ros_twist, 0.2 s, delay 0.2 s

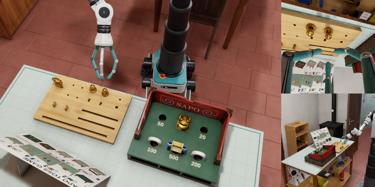R 492 -358 139, 66 2 -75, 35 87 33, 38, tips 0 -25 200, 22 12 199, -22 13 200. Base. Camera 1247 -155 1241, -53 -2 -85, -7 100 2

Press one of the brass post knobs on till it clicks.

twist: {linear: {x: -0.004, y: 0.002, z: -0.101}, angular: {x: -0.01, y: -0.03, z: -0.02}}
gripper: {position: 0.038}
thumb: {thumb_x: 0.000, thumb_y: 0.000, thumb_z: 0.000}
index: {index_x: 0.000, index_y: 0.000, index_z: 0.000}
middle: {middle_x: 0.000, middle_y: 0.000, middle_z: 0.000}
cmd_vel: {linear: {x: 0.000, y: 0.000}, angular: {z: 0.00}}
